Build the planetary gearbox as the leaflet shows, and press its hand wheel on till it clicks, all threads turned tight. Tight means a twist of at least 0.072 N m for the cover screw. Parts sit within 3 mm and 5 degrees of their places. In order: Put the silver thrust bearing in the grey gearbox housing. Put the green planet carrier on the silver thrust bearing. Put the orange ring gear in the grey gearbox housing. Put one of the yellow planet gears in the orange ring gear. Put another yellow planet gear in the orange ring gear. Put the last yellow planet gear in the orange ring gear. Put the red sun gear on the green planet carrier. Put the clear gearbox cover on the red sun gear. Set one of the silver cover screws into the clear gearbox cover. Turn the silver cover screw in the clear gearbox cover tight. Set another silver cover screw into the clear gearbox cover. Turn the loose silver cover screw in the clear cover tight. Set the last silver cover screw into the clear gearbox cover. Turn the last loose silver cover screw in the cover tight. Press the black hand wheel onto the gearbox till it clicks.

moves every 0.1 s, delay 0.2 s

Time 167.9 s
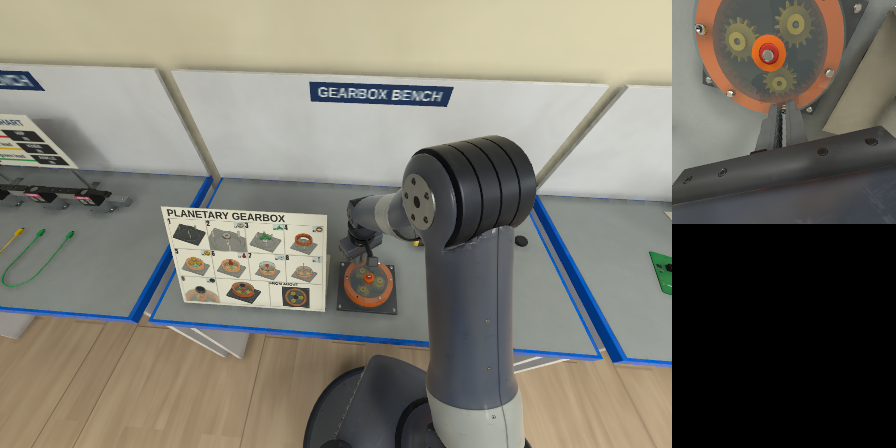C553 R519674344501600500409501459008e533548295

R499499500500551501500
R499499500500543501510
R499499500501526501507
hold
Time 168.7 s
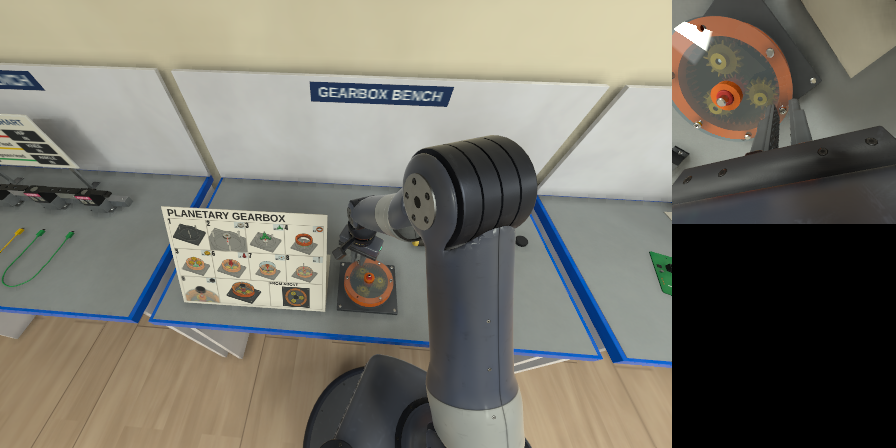C553 R519674344500600500412500548015e533548295

R500499500500446500500
R501499499500445500500
R501499499500444499500
R501499499500445499500
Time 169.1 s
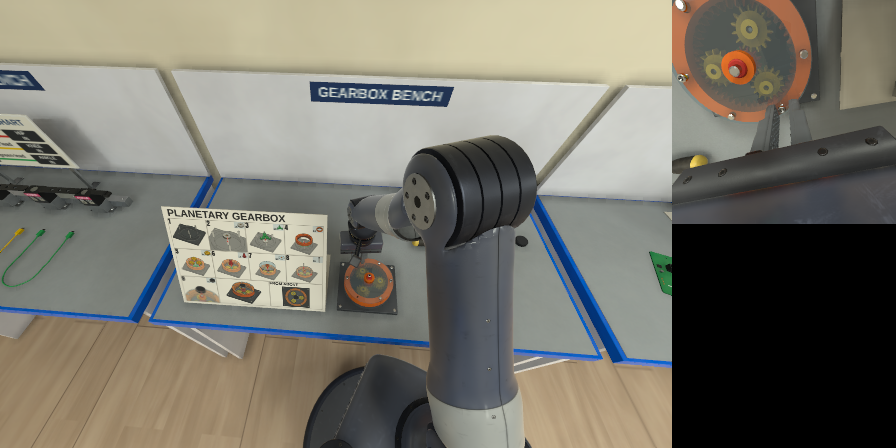C553 R519674345500600500401500485015e533548295

R500500499500444500500
R500499499500445500500
R501499499501444500500
R501499499501444500500
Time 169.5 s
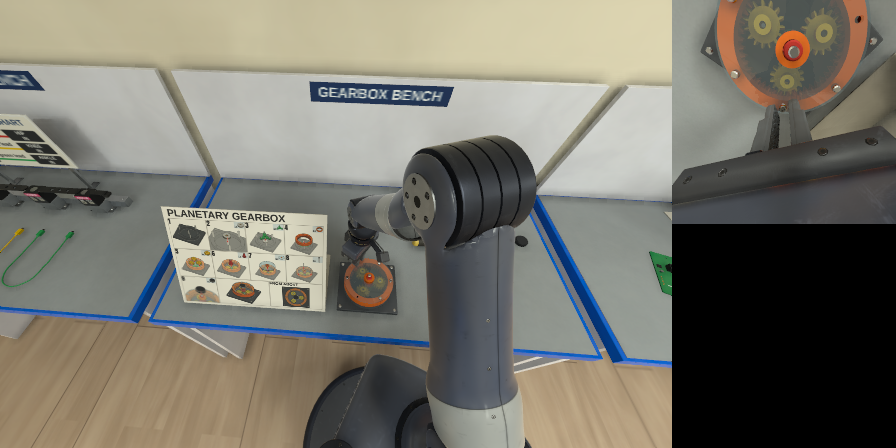C553 R519674344500600499444500417015e533548295

R501499499500445499500
R500499500500445499500
R500500499500445500500
R501500499501445500500
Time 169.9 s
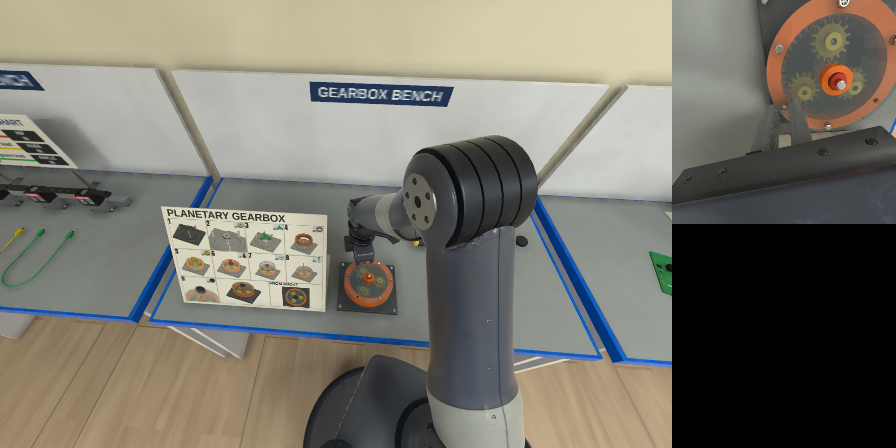C553 R519674345500600500525500403015e533548295

R501499499501445500500
R500499499500446499500
R500499499500450499500
R500499499500458500500
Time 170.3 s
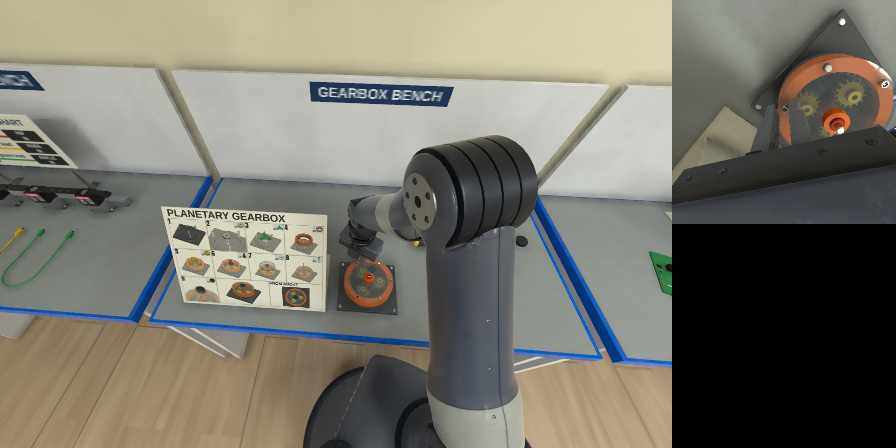C553 R519674344500600500588500453015e533548295

R501499499500475500500
hold
hold
R500499499500500501485
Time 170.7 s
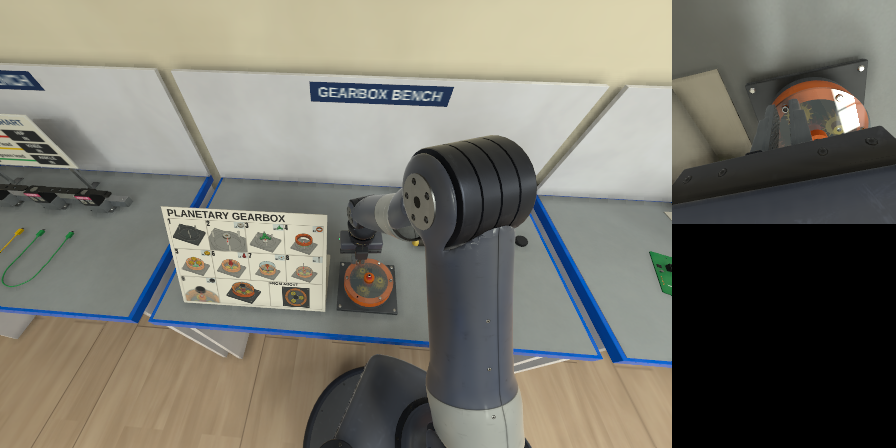C553 R519674344501600500600499502015e533548295

hold
hold
hold
hold
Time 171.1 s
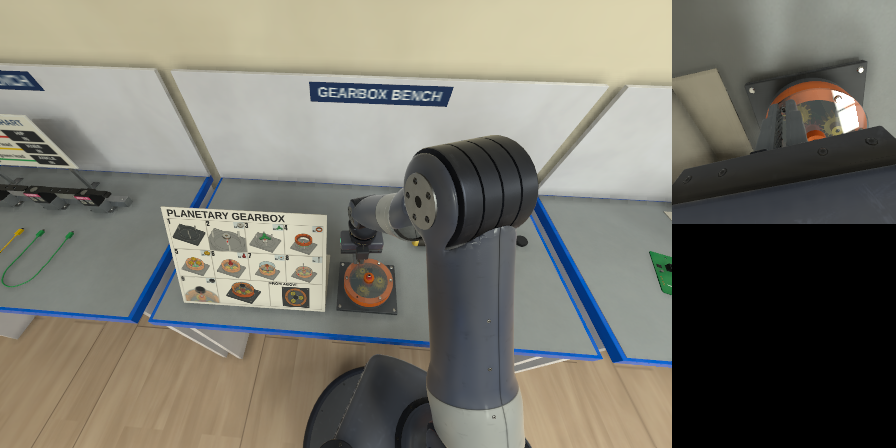C553 R519674344500600500600500502008e533548295

hold
R499499500500524500500
R499500500500547500500
R499500500501555501500
R499500500501555501500
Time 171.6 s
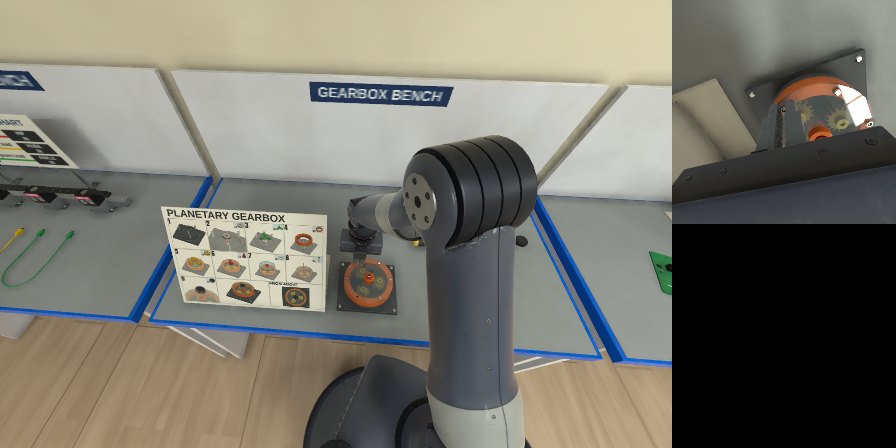C553 R519674344501600499597499478007e533548295

R499500500500556501500
R499500500500557501500
R499500500500557501500
R499500500500557501500
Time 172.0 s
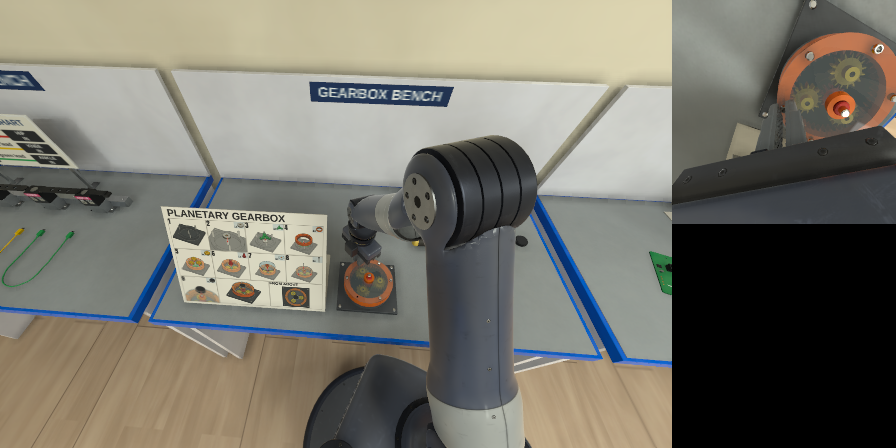C553 R519674344501600500550499414007e533548295

R499500500500556501500
R499500500501556501500
R499500500501557501500
R499500500500556501500
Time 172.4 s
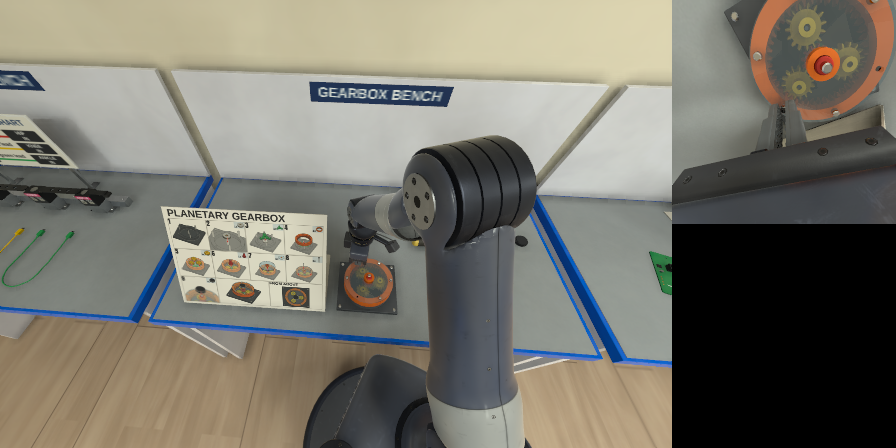C553 R519674344501600499469500405007e533548295

R499500500500557501500
R499500500500556501500
R499500500501556501500
R499500500501556501500
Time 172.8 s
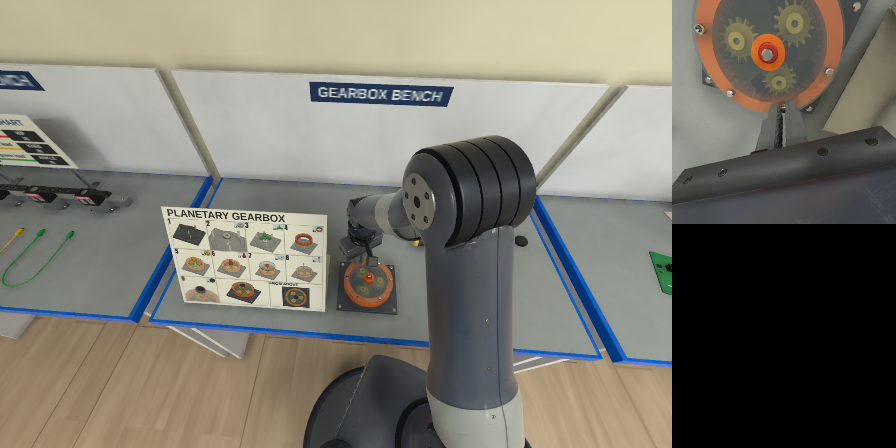C553 R519674344501600499409501459007e533548295

R499500500501550501500
R499500500500543501510
R499500500500526501508
hold
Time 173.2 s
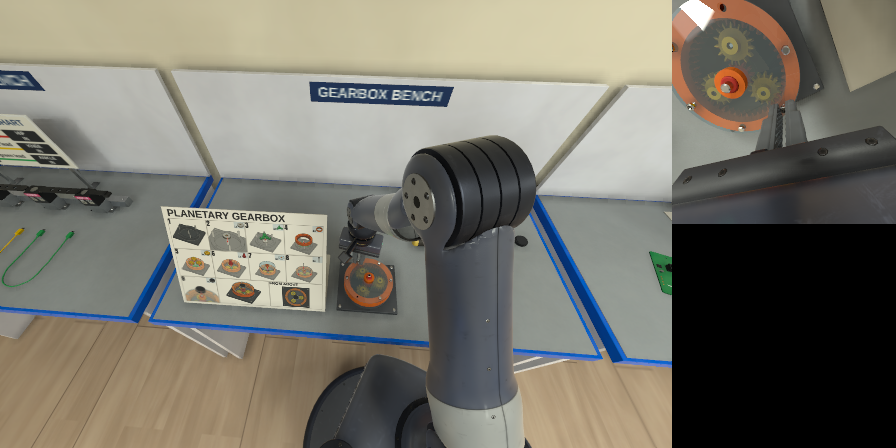C553 R519674344501600500406501535007e533548295

hold
R501499498501497501500
R501499499501477500500
R501499499500456500500
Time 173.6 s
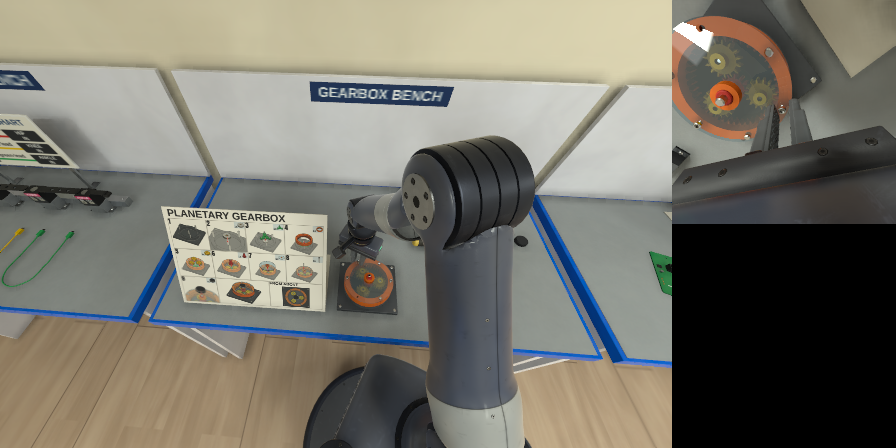C553 R519674345500600500413501548015e533548295

R500499499500446500500
R500499499500445500500
R500499500500445499500
R501500500501445499500
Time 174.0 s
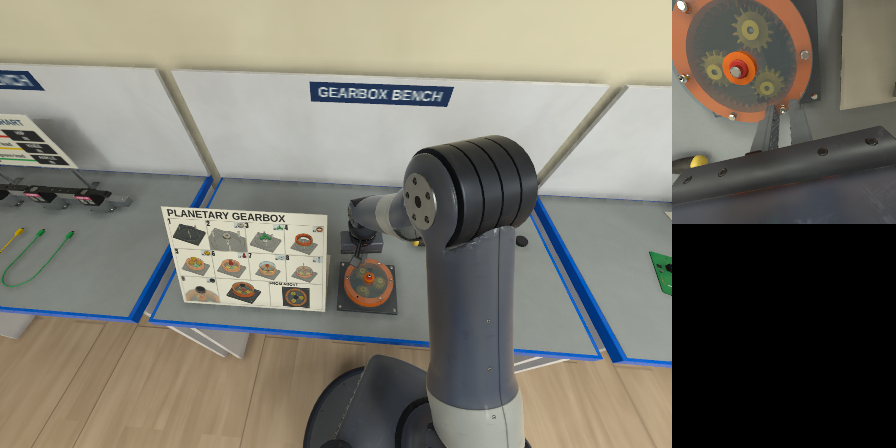C553 R519674344500600500401500486015e533548295

R501500499500444500500
R501499499500444500500
R500499499500444500500
R500499499501445499500
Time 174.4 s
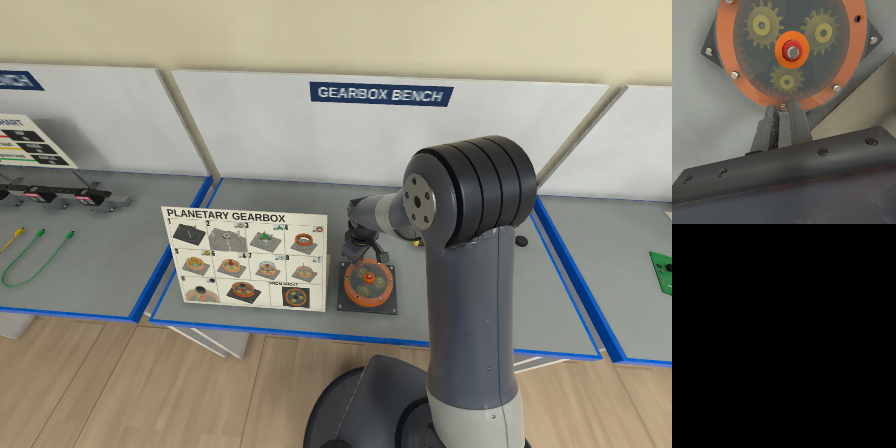C553 R519674345500600500444500417015e533548295

R501500499501444499500
R501500499500445500500
R501499499500444500500
R500499500500445500500
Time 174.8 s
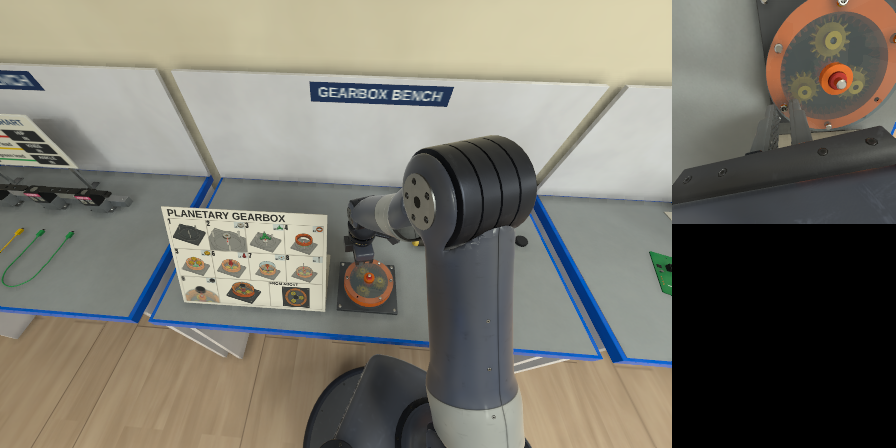C553 R519674344500600500525500403015e533548295

R500499499500444499500
R501500499501446499500
R501499499501451500500
R501499499500458500500
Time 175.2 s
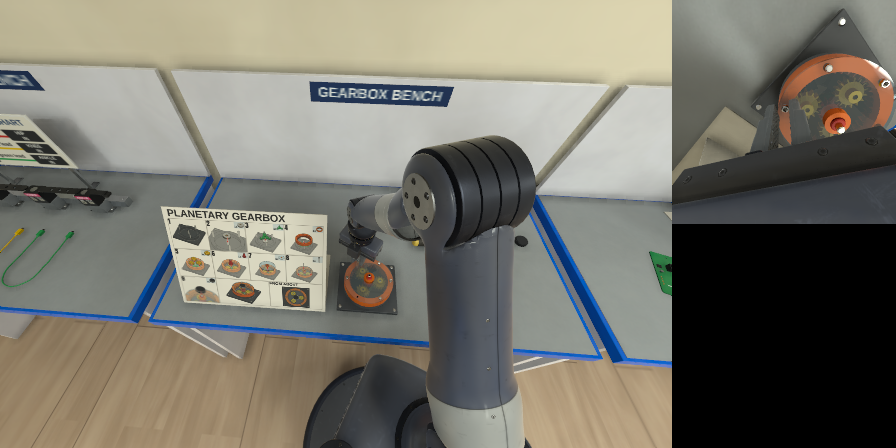C553 R519674344501600500588499453015e533548295

R500499499500475500500
hold
hold
R501500499500500500485
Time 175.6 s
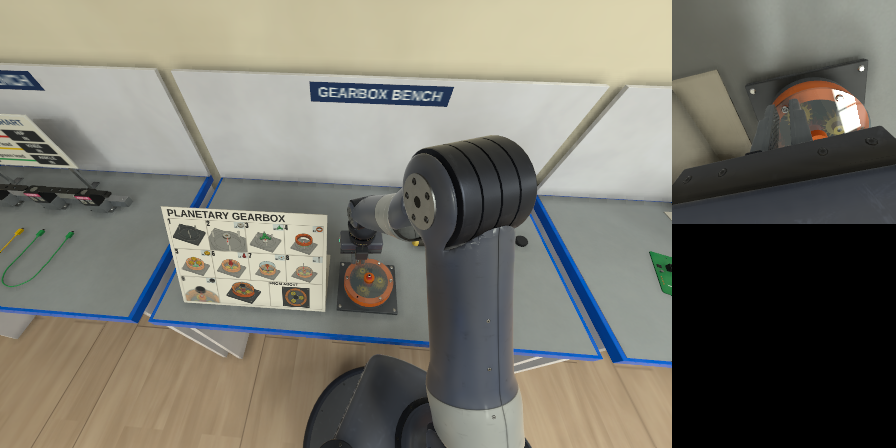C553 R519674344500600500600500501015e533548295

hold
hold
R499499500
hold
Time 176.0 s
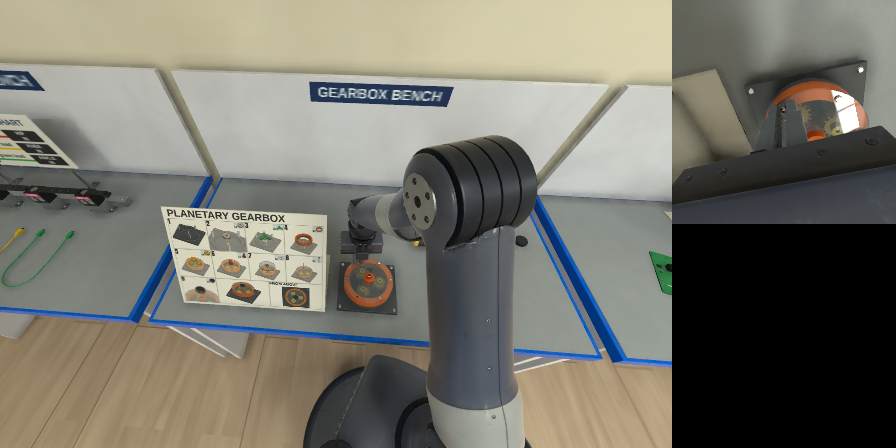C553 R519674344500600500600500501008e533548295

hold
R499499500500523501500
R499499500500546501500
R499499500501555501500
R499499500501556501500
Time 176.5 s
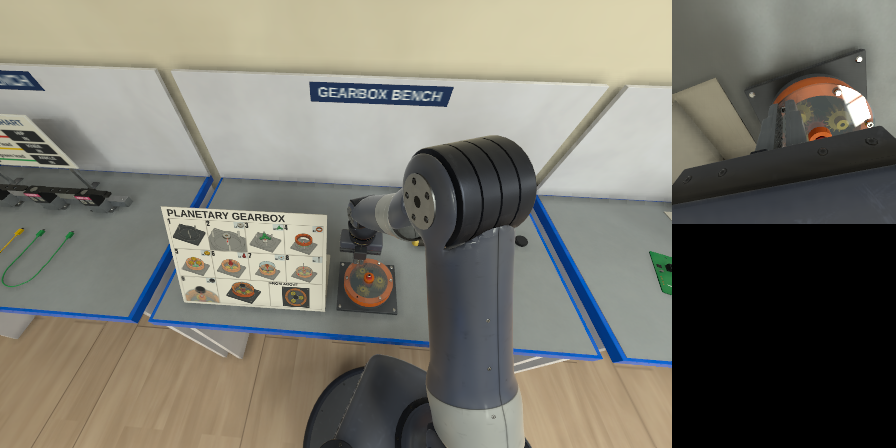C553 R519674344500600499598499479008e533548295

R499500500500556501500
R499500500500555501500
R499500500500555501500
R499500500500555501500
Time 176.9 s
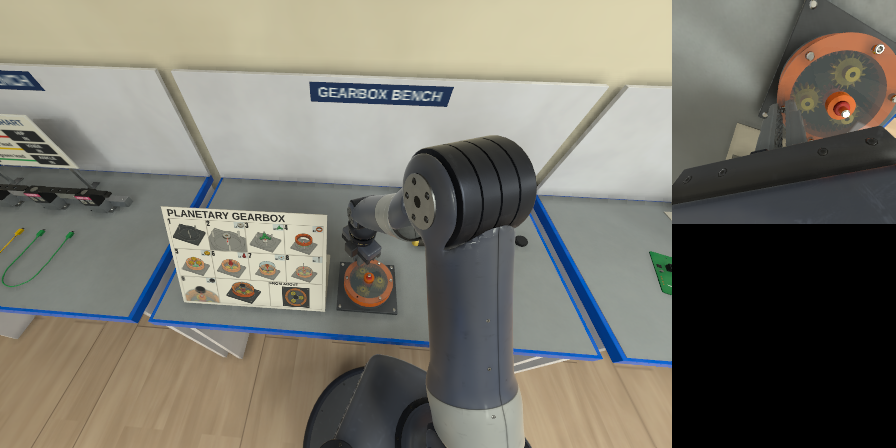C553 R519674344501600500551499414008e533548295

R499500500500556501500
R499500500500556501500
R499500500500555501500
R499500500501555501500
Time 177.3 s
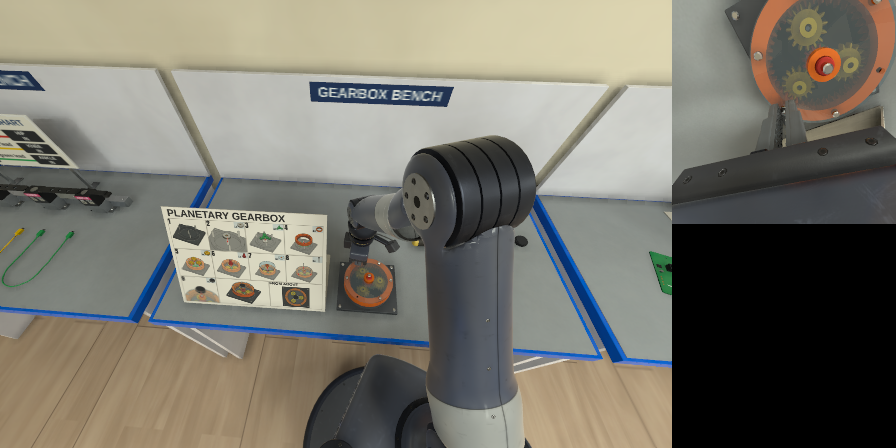C553 R519674344501600500471500404008e533548295

R499500500501555501500
R499500500500553501500
R499500499500542501500
R499500499500528501510
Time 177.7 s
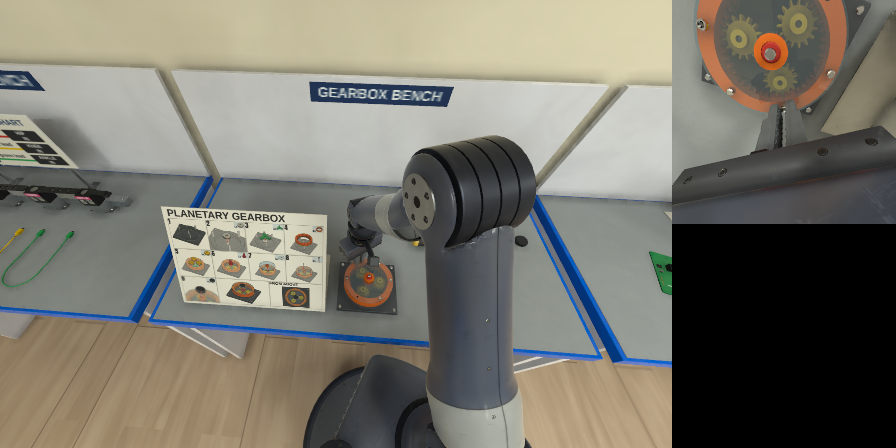C553 R519674345501600500410501455008e533548295

R499500499500514501508
R500500500500505501500
hold
R501499499501497500500
